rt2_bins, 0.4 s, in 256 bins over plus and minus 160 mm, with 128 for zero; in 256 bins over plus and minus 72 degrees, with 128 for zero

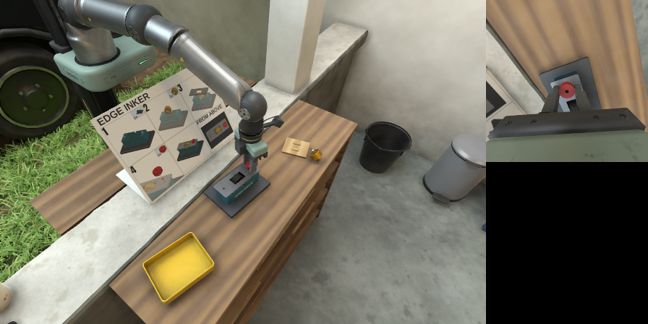R 759 2 81, 0 -1 -100, 92 -38 0, 29. Base. Camera 1079 -460 732, -40 53 -75, 80 60 0

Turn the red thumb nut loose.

0 128 128 128 128 129 213 255 128 128 128
